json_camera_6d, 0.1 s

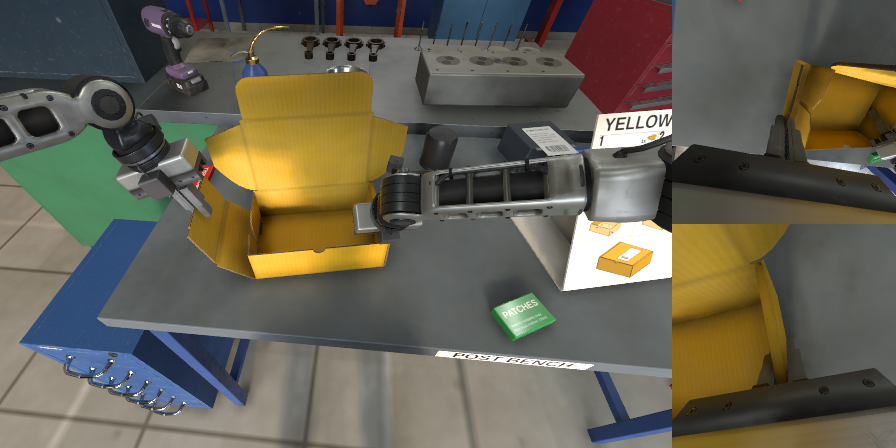R 81 8 624, -5 20 98, 99 -9 7, 9. L -233 -24 532, 29 60 75, 95 -27 -15, 2. Base. Head 0 49. Camera 499, 0 -66 -75
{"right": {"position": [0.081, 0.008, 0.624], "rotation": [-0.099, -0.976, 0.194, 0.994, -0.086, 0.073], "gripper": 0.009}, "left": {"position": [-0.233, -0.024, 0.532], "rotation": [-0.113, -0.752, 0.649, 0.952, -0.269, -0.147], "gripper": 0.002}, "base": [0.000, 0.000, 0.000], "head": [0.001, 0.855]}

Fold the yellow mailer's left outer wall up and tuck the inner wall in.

{"right": {"position": [0.084, 0.021, 0.641], "rotation": [-0.091, -0.979, 0.183, 0.995, -0.080, 0.064], "gripper": 0.007}, "left": {"position": [-0.233, -0.026, 0.535], "rotation": [-0.111, -0.748, 0.654, 0.954, -0.265, -0.140], "gripper": 0.000}, "base": [0.000, 0.000, 0.000], "head": [0.001, 0.855]}
